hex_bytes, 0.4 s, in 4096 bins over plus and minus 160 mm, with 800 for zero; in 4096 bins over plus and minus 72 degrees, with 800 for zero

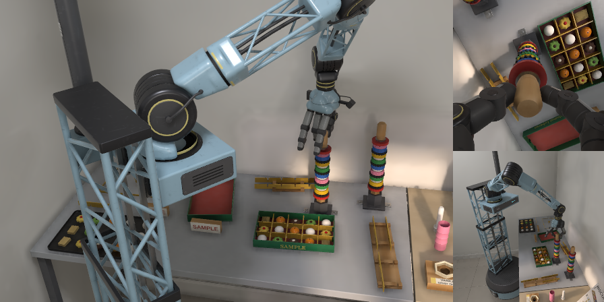R 278 922 1610, 0 100 -1, -60 0 -80, 25, tips 0 -26 175, 30 101 174, 0 22 178, -30 101 174. Base. Camera 2009, -3 51 86, 100 6 0

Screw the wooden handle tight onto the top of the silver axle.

7F47F87FD80B7FCB5AF1080089E7AD8007D780880071D76B8007E380B800800800
